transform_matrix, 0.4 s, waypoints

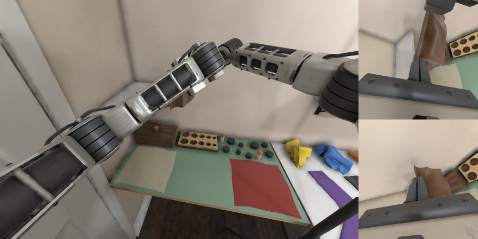R 752 -89 443, 80 31 -52, -33 -50 -80, 2. L 618 1 444, 80 30 -52, -33 -51 -80, 2. Base. Head 0 34. Camera 128 0 616, 83 0 -56, 0 -100 0
right matrix: 0.507 -0.328 0.797 0.752 -0.809 -0.501 0.308 -0.089 0.299 -0.801 -0.519 0.443; gripper: 0.002
left matrix: 0.502 -0.331 0.799 0.618 -0.809 -0.506 0.298 0.001 0.306 -0.797 -0.521 0.444; gripper: 0.002
base: 0.000 0.000 0.000
head: 0.001 0.599

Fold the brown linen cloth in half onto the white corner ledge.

right matrix: 0.489 -0.273 0.829 0.757 -0.834 -0.426 0.352 -0.079 0.257 -0.863 -0.436 0.491; gripper: 0.000
left matrix: 0.491 -0.277 0.826 0.622 -0.832 -0.431 0.350 0.010 0.259 -0.859 -0.442 0.492; gripper: 0.000
head: 0.003 0.598
